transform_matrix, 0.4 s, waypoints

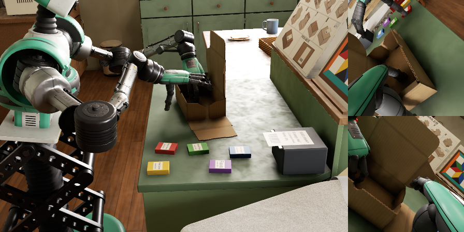R 501 -99 86, 36 6 -93, 92 14 37, 96, tips 15 -29 113, 21 122 113, 4 123 115, -13 123 111, -29 119 91. L 543 102 18, 9 4 -100, -4 100 3, 89, tips 15 6 125, 24 -98 127, 6 -98 125, -10 -40 65, -21 -39 59. Base. Camera 336 -1266 567, 9 90 -42, 99 -12 -5
right matrix: -0.153 0.920 0.361 0.501 0.988 0.140 0.062 -0.099 0.007 0.366 -0.930 0.086; gripper: 0.096; thumb: 0.015 -0.029 0.113; index: 0.021 0.122 0.113; middle: 0.004 0.123 0.115; ring: -0.013 0.123 0.111; little: -0.029 0.119 0.091
left matrix: -0.995 -0.039 0.090 0.543 -0.036 0.999 0.035 0.102 -0.091 0.032 -0.995 0.018; gripper: 0.089; thumb: 0.015 0.006 0.125; index: 0.024 -0.098 0.127; middle: 0.006 -0.098 0.125; ring: -0.010 -0.040 0.065; little: -0.021 -0.039 0.059
base: 0.000 0.000 0.000

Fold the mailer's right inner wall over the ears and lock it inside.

right matrix: -0.176 0.901 0.396 0.506 0.984 0.158 0.076 -0.113 0.006 0.403 -0.915 0.099; thumb: 0.015 -0.030 0.113
left matrix: -0.996 -0.038 0.080 0.543 -0.033 0.997 0.073 0.103 -0.083 0.070 -0.994 0.006; gripper: 0.096; index: 0.025 -0.106 0.123; middle: 0.006 -0.106 0.125
